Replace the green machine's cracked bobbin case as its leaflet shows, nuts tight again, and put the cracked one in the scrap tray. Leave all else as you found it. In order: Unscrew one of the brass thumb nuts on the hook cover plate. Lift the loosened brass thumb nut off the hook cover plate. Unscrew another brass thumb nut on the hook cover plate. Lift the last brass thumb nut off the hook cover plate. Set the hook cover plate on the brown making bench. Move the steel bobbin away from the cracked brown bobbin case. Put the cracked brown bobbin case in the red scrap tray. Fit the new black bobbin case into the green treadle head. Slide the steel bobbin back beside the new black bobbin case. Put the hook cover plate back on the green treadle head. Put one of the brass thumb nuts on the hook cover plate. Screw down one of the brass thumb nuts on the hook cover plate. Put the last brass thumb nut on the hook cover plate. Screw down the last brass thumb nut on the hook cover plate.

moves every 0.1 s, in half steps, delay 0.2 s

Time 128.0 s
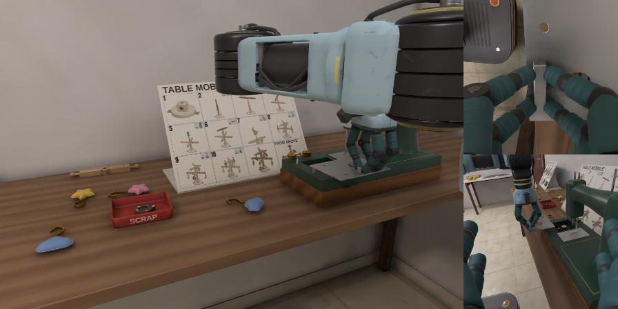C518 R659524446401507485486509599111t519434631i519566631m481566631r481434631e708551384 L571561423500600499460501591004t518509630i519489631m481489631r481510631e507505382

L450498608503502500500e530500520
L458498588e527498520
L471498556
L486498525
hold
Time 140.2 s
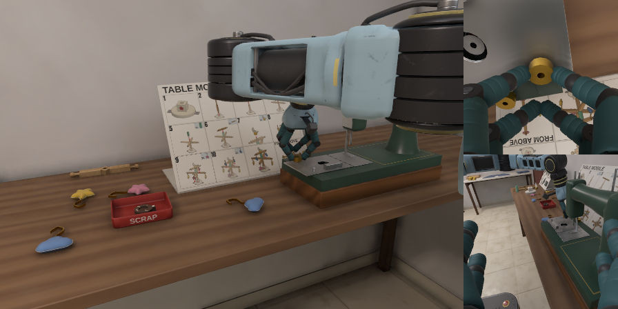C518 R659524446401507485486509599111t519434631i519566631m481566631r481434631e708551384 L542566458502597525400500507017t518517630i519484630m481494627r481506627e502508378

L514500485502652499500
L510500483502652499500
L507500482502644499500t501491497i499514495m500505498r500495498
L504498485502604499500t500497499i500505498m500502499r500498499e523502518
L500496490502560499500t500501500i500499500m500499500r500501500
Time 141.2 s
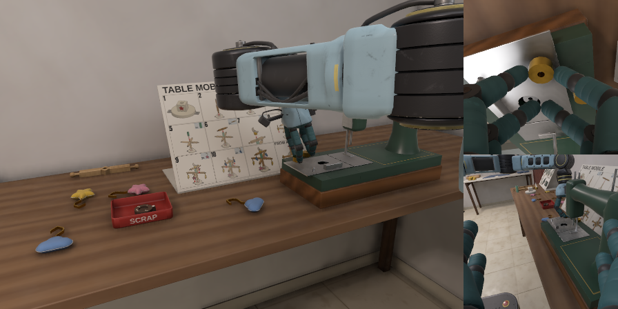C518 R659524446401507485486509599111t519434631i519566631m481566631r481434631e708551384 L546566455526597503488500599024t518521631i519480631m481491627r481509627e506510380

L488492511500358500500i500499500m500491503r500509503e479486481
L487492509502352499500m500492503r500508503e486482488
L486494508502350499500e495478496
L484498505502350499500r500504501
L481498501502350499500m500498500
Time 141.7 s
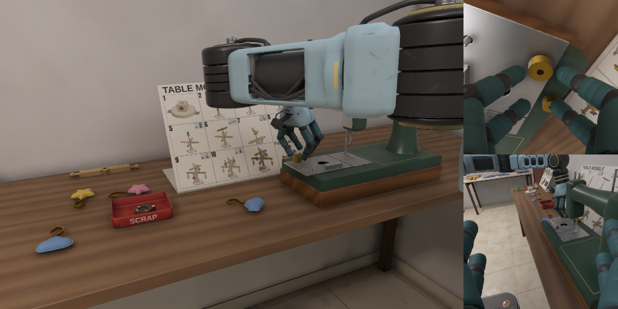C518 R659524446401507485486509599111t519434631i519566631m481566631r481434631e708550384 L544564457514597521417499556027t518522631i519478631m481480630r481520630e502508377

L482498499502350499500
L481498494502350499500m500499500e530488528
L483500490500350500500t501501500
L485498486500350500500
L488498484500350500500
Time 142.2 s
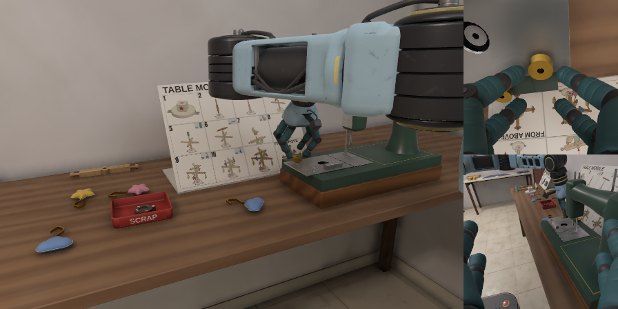C518 R659524446401507485486509599111t519434631i519566631m481566631r481434631e708551384 L540564458489597523410500457028t518522631i519478631m481478631r481522631e506506381

L491498481501350502500
L495500479501348502500e551508532
L497498480501350502500e550504531
L502500479501350502500
L506500481500350500500
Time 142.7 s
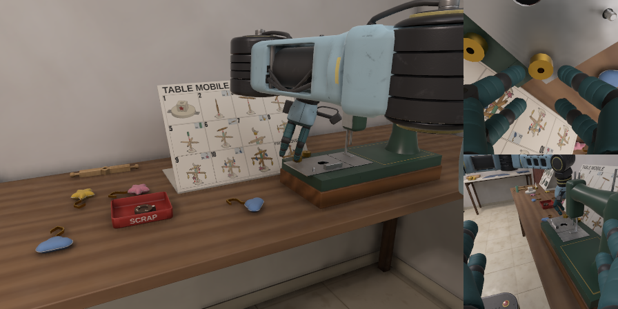C518 R659524446401507485486509599111t519434631i519566631m481566631r481434631e708551384 L538564455475597502492500400029t519523631i519478631m481478631r481523631e515507387

L510498483500350500500
L511500485500350500500
L512502486498350501500e523510508
L516504488498350501500
L517504493498350501500
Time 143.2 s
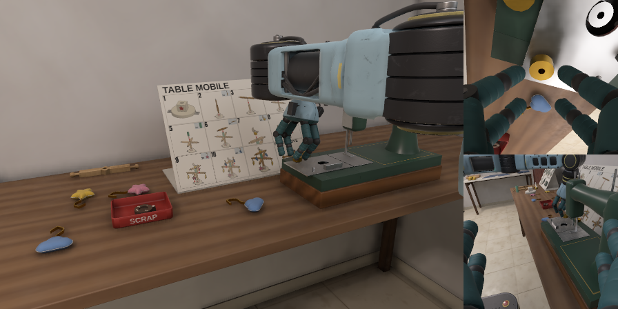C518 R659524446401507485486509599111t519434631i519566631m481566631r481434631e708551384 L539564451486597479582500443029t519523631i519478631m481478631r481523631e522510390

L518506497500350500500t500496500i500504500m500505500r500496500
L516506501500350500500
L512506503500358500500r500496500e462518478
L510504503500396500500t500496500i500504500m500505500r500496500
Lt500496500i500499500r500496500
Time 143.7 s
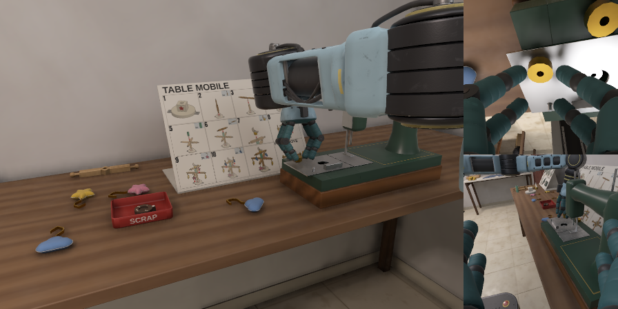C518 R659524446401507485486509599111t519434631i519566631m481566631r481434631e708551384 L543566451511597477591500541023t519520631i519481631m481481631r481520631e518513388

Lt500501500i500499500m500501500r500498500
Lt500496499i500507498m500506498r500494498
Lt500492497i500516495m500513495r500488495
Lt500490496i500518494m500515494r500486494
L496498495500524500500t500496499i500508498m500503499r500498499
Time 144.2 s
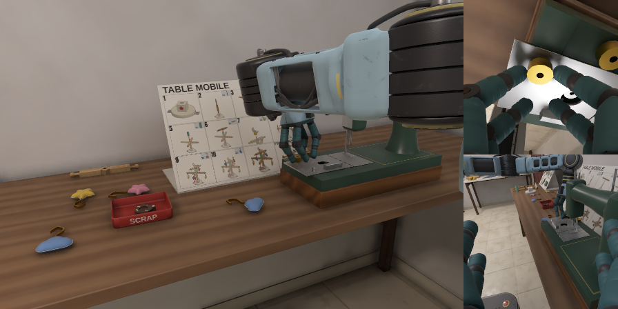C518 R659524446401507485486509599111t519434631i519566631m481566631r481434631e708551384 L545566451518597482571500570020t519518631i519481631m481486630r481514630e516514387

L492498493500570500500
L489498491500610500500m500497501
L484500492500636500500t500495498i500508497m500499500r500501500
L482500493500646500500t500494498i500510496m500502499r500498499e531484515
L480500497500650500500t500493497i500513495m500504498r500495498e519482509
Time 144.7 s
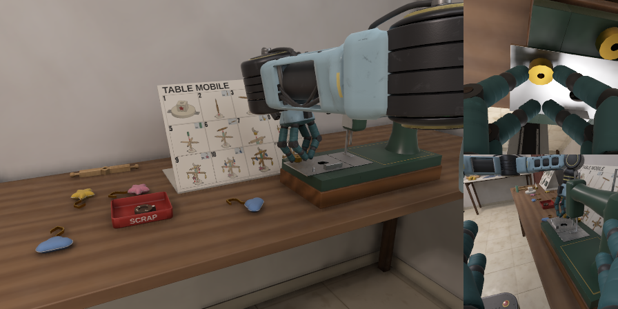C518 R659524446401507485486509599111t519434631i519566631m481566631r481434631e708551384 L543566450510597476592500539019t519518631i519482631m481492628r481510628e520513389

L481498501500652500500t500491497i500514495m500506498r500494498e507484502
L482498506500652500500t499490497i500516494m500506497r500493498e497482502
L484498509500652500500t499489496i500518493m500507496r500493497
L487498512500652500500
L489498513498652501500t500487495i500519492m500509496r500491496
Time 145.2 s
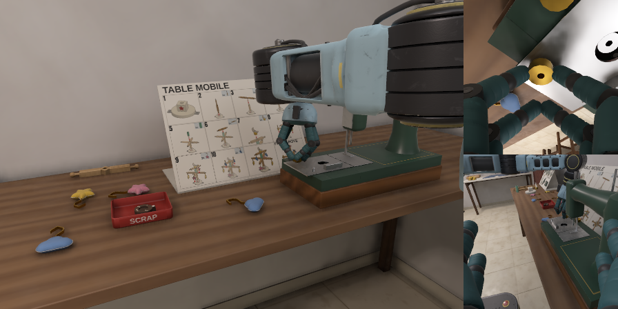C518 R659524446401507485486509599111t519434631i519566631m481566631r481434631e708551384 L539566451485597480580500441018t519517630i519483630m481494627r481507627e521509390

L493498515500652500500
L498498514500652500500e458486476
Re500496500 L501498514500650500500e456486473
L505498514500650500500e454486471
L508498511500650500500
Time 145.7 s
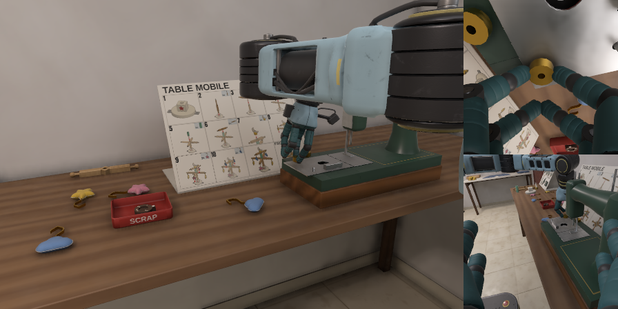C518 R659524446401507485486509599111t519434631i519566631m481566631r481434631e708550384 L538566455475597503488500401017t518517630i519483630m481495627r481506627e513507386

L510498510500652500500
L513498508500652500500
L515498504500652500500e466506470
L516498501500652500500e475504479
Re497494500 L516498498502652499500e481506481
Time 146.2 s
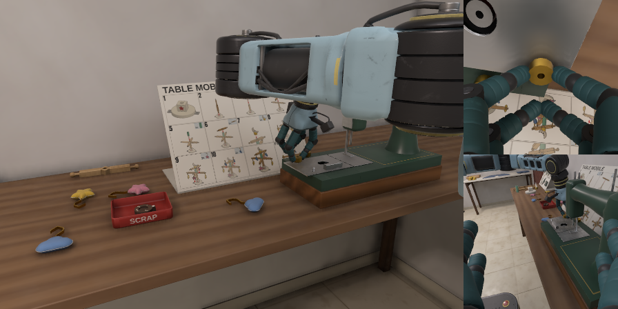C518 R659524446401507485486509599111t519434631i519566631m481566631r481434631e708551384 L540566458490597523408500460017t518517630i519483630m481495627r481506627e504507380

L515498494502650499500
L515498489502650499500
L512498486502650499500
L511498485502652499500
L507498482500652500500e529510523
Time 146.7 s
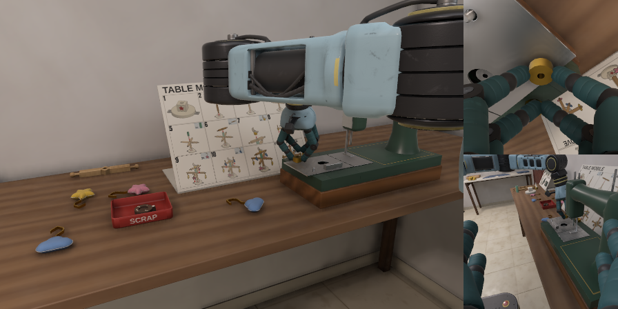C518 R659524446401507485486509599111t519434631i519566631m481566631r481434631e708551384 L544566457515597520419500559017t518517630i519483631m481495627r481506627e502509377

L505498484502628499500t500494498i500510497m500504498r500496498e529504523
L502496489502584499500t500501500i500501500m500499500r500499500
L500494493t500502500i500498500m500498500r500502500
L499494496t500504500i500496499m500496500r500504500
L499494498500480500500t500504500i500497499r500505500
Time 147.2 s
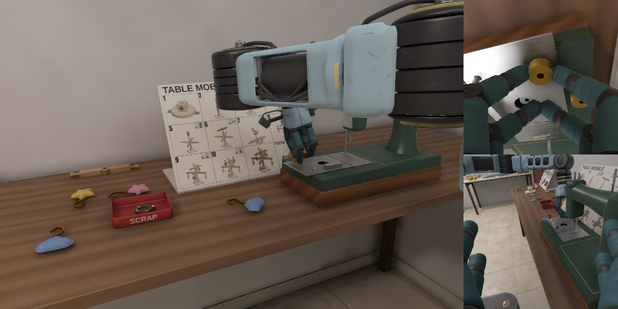C518 R659524446401507485486509599111t519434631i519566631m481566631r481434631e708550384 L546566455526597502492500600020t518518630i519482631m481493628r481507628e506510381

L496494505500432500500m500497500
L494494509500388500500t500501500i500499500m500492502r500508502e475490483
L492492513500362500500m500490503r500509503
L488492511500352500500t500500501i500499501m500490503r500509503
L487494509502350499500m500493502
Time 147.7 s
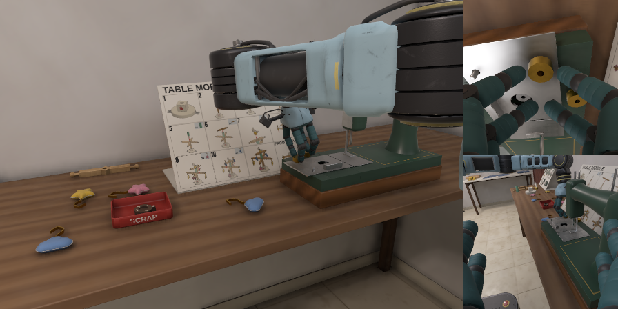C518 R659524446401507485486509599111t519434631i519566631m481566631r481434631e708551384 L545565456523597511458500591027t518522630i519479630m481488628r481514628e503509378

L485498506502350499500m500495501r500504501
L482498503502350499500e510480510
L482498499502348499500
L482498496502348499500
L482498493502348499500r500501500
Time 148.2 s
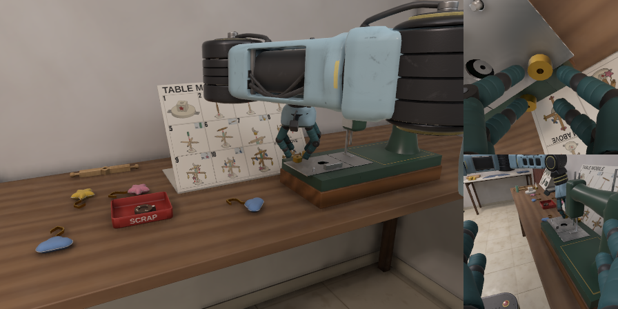C518 R659524446401507485486509599111t519434631i519566631m481566631r481434631e708551384 L542565458502597525401499511028t518522631i519477631m481478631r481521631e503506378

L483498490500348500500
L485498486500348500500e545496534
L490498483501348502500
L493498480501348502500
L496498478501348502500
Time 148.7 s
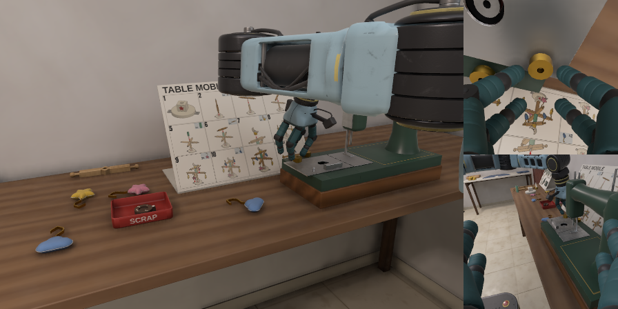C518 R659524446401507485486509599111t519434631i519566631m481566631r481434631e708551384 L538565457480597514441500419028t518522631i519477631m481478631r481522631e510505384

L499500478501348502500e547508527
Re500498500 L502500479500348500500
L506500481500350500500
L510498483500350500500
L514500485498350501500
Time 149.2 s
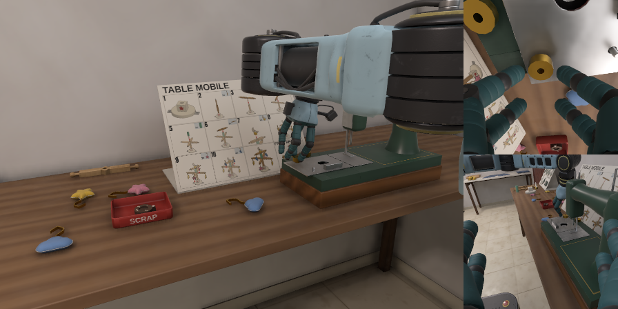C518 R659524446401507485486509599111t519434631i519566631m481566631r481434631e708551384 L538565453477597489541500409028t518522631i519477631m481478631r481523631e519506389

L516502488498350501500
L516504491498350501500
L518506494500348500500
L516506498500348500500t500494500i500506500m500504500r500496500
L514506502500348500500e463516480
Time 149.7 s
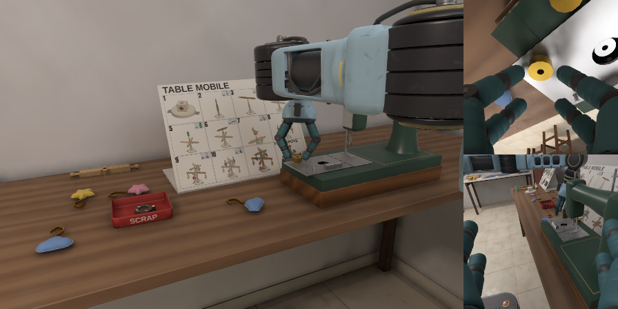C518 R659524446401507485486509599111t519434631i519566631m481566631r481434631e708551384 L541565450498597474599500490028t518522631i519477631m481478631r481523631e521510390

L512506503500374500500t500494500m500505500r500496500
L507502502500418500500t500499500i500505500m500504500r500496500
Li500501499m500504500r500496500
Lt500496498i500505498m500503499r500497499
Lt500490497i500512496m500509497r500491497
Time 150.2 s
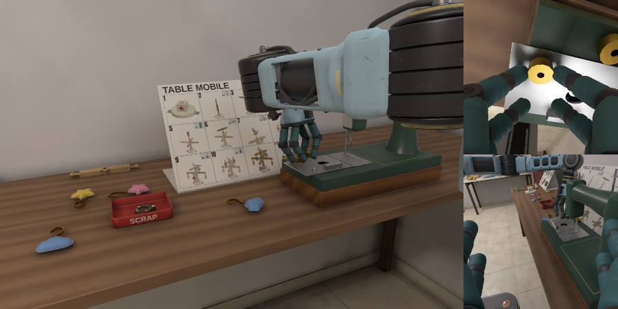C518 R659524446401507485486509599111t519434631i519566631m481566631r481434631e708551384 L544566451517597481574500568020t518518632i519482632m481483631r481518631e516513387

Lt500486495i500519493m500515494r500485494
Lt500485494i500521491m500516493r500484493
Li500522491
Lt500486495m500507497r500493497
Li500520492m500506497r500494497
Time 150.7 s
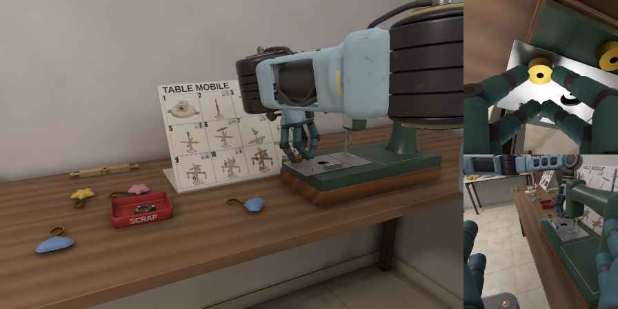C518 R659524446401507485486509599111t519434631i519566631m481566631r481434631e708551384 L545566451518597482571500570017t518516631i519483631m481494627r481506627e515513387

Lt500487495
hold
L498500494i500519493m500505498r500495498
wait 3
L494500492500546500500
L489500491500592500500t500488496i500518493m500504498r500496498
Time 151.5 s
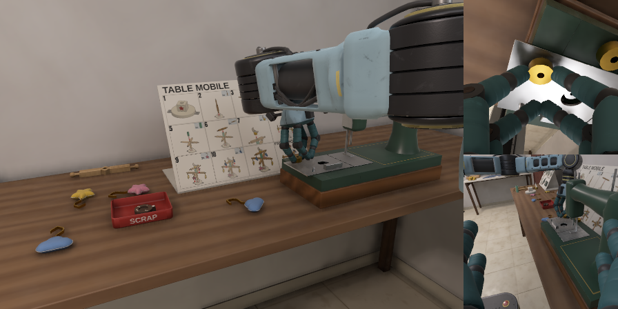C518 R659524446401507485486509599111t519434631i519566631m481566631r481434631e708551384 L545566451518597482571500570017t518516631i519483631m481494627r481507627e515513387

L485500489498630501500
L481498491498644501500
L481500494498650501500e530480518
L480500500500650500500i500517493
L481500501500652500500i500516494r500497499
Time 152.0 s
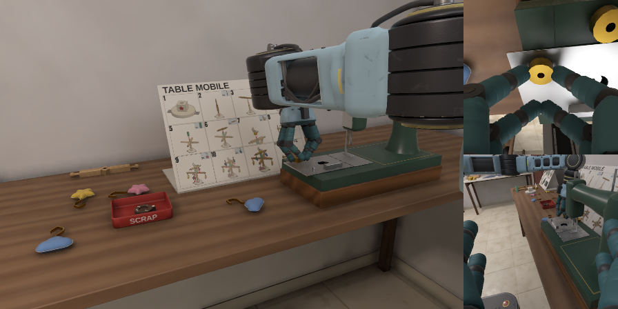C518 R659524446401507485486509599111t519434631i519566631m481566631r481434631e708551384 L542566450502597475600500509017t518517631i519483631m481494627r481507627e521511390

L482500506500650500500m500503499
L484498509498652501500
L488500511498652501500e476484490
L492500513498652501500t500489496i500516494m500502499r500498499
L495500514500650500500i500515494
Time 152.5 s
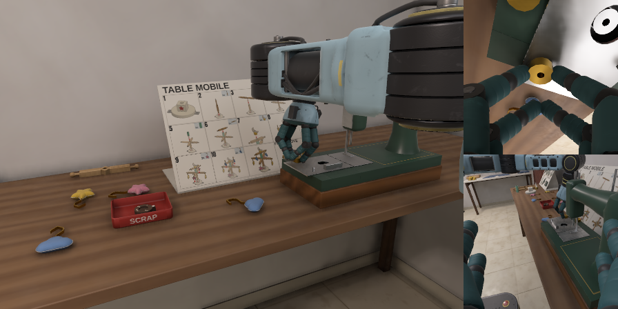C518 R659524446401507485486509599111t519434631i519566631m481566631r481434631e708551384 L538566452479597485558500418017t518516631i519483631m481494627r481507627e519508389

L499500516500650500500t500490497m500501499r500499499
L502500516500650500500i500515494
L505500514500652500500e454490471
L509500513500652500500m500502499r500498499
L511500509500652500500
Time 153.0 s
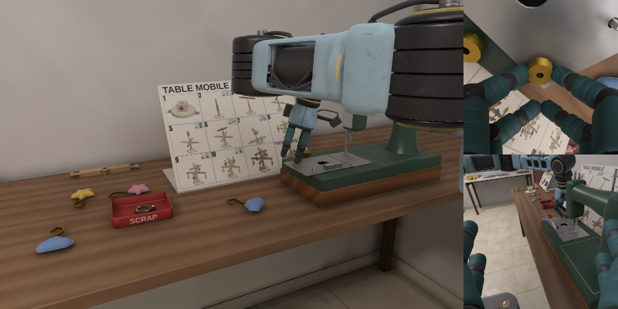C518 R659524446401507485486509599111t519434631i519566631m481566631r481434631e708551384 L538566456477597511459500409017t519516631i519483631m481493627r481507627e510506384

L515500507500652500500
L517500503500652500500
L518500497500652500500e477508479
L518500494502650499500e486508488
L516500491502650499500
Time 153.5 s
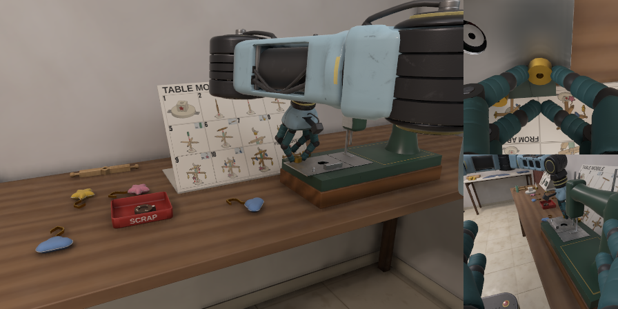C518 R659524446401507485486509599111t519434631i519566631m481566631r481434631e708551384 L541566458498597525400500491017t519516631i519483631m481493627r481507627e503507378

L515498487502652499500
L514498485502652499500
L511500482502652499500
L507500480502644499500t500493498i500511497m500501500r500499500e530508528
L503498483500606497500t500498499i500504499m500501500r500499500
